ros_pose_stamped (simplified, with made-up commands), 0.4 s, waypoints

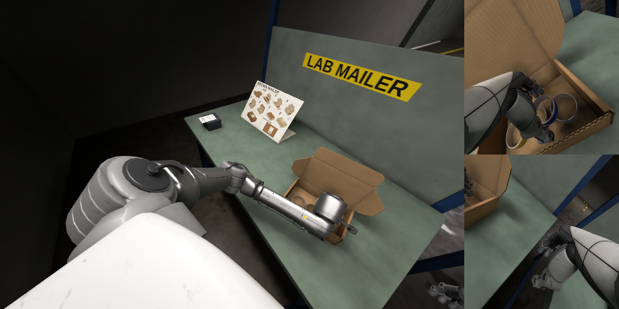R 487 -350 977, 0 0 -100, 100 -9 0, 50, tips 13 18 134, 25 84 136, 7 84 135, -11 84 131. L 595 -34 894, 0 0 -100, -100 0 0, 83, tips 11 -1 134, 25 -101 136, 7 -101 136, -11 -101 132. Base. Camera 114 53 1566, 51 48 -72, 69 -73 0
right_pose: {position: {x: 0.4875, y: -0.3496, z: 0.9774}, orientation: {x: -0.737, y: -0.676, z: -0.003, w: 0.000}}
right_gripper: {position: 0.0497}
right_thumb: {thumb_x: 0.0132, thumb_y: 0.0180, thumb_z: 0.1340}
right_index: {index_x: 0.0254, index_y: 0.0839, index_z: 0.1358}
right_middle: {middle_x: 0.0070, middle_y: 0.0838, middle_z: 0.1351}
right_ring: {ring_x: -0.0109, ring_y: 0.0842, ring_z: 0.1312}
left_pose: {position: {x: 0.5948, y: -0.0340, z: 0.8944}, orientation: {x: 0.707, y: -0.707, z: -0.001, w: 0.001}}
left_gripper: {position: 0.0832}
left_thumb: {thumb_x: 0.0105, thumb_y: -0.0012, thumb_z: 0.1338}
left_index: {index_x: 0.0253, index_y: -0.1005, index_z: 0.1360}
left_middle: {middle_x: 0.0070, middle_y: -0.1007, middle_z: 0.1356}
left_ring: {ring_x: -0.0115, ring_y: -0.1008, ring_z: 0.1316}
base: {forward: 0.0000, left: 0.0000, turn_left: 0.000}

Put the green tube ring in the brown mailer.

right_pose: {position: {x: 0.4875, y: -0.3497, z: 0.9774}, orientation: {x: -0.737, y: -0.676, z: -0.003, w: 0.000}}
right_gripper: {position: 0.0502}
right_thumb: {thumb_x: 0.0129, thumb_y: 0.0183, thumb_z: 0.1340}
right_index: {index_x: 0.0251, index_y: 0.0835, index_z: 0.1351}
right_middle: {middle_x: 0.0070, middle_y: 0.0837, middle_z: 0.1352}
right_ring: {ring_x: -0.0109, ring_y: 0.0841, ring_z: 0.1312}
left_pose: {position: {x: 0.5952, y: -0.0344, z: 0.9329}, orientation: {x: 0.707, y: -0.707, z: -0.001, w: 0.001}}
left_gripper: {position: 0.0833}
left_thumb: {thumb_x: 0.0108, thumb_y: -0.0013, thumb_z: 0.1338}
left_index: {index_x: 0.0254, index_y: -0.1007, index_z: 0.1360}
left_middle: {middle_x: 0.0070, middle_y: -0.1006, middle_z: 0.1356}
left_ring: {ring_x: -0.0114, ring_y: -0.1010, ring_z: 0.1315}
